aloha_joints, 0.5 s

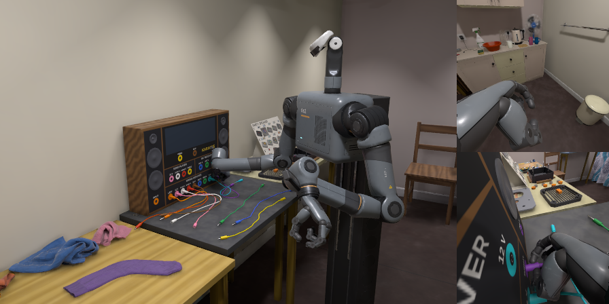R joints -7 21 30 79 -16 -83 159, 271 -718 41, 34 -56 -75, -94 -15 -31, 0, tips 10 37 106, 25 56 110, 6 45 63, -14 43 56. L joints -10 19 -7 129 -25 -108 125, 425 409 210, 54 11 -84, 39 -91 13, 10, tips 18 -28 107, 26 -64 109, 6 -44 75, -13 -40 67. Torso joints 772. Base. Camera 942 1171 702, -36 -90 -25, -93 37 -1
[-0.172, 0.324, -0.117, 2.243, -0.440, -1.880, 2.176, 0.11, 0.018, -0.028, 0.107, 0.026, -0.064, 0.109, 0.006, -0.044, 0.075, -0.013, -0.040, 0.067, -0.120, 0.369, 0.528, 1.382, -0.284, -1.441, 2.782, 0.00, 0.010, 0.037, 0.106, 0.025, 0.056, 0.110, 0.006, 0.045, 0.063, -0.014, 0.043, 0.056, 0.772, 0.000, 0.000, 0.000]

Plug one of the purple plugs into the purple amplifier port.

[-0.173, 0.325, -0.115, 2.243, -0.438, -1.878, 2.176, 0.10, 0.018, -0.027, 0.107, 0.026, -0.064, 0.109, 0.006, -0.044, 0.075, -0.013, -0.040, 0.067, -0.142, 0.352, 0.532, 1.424, -0.290, -1.443, 2.775, 0.03, 0.017, 0.030, 0.107, 0.025, 0.062, 0.108, 0.006, 0.045, 0.073, -0.014, 0.041, 0.064, 0.772, 0.000, 0.000, 0.002]
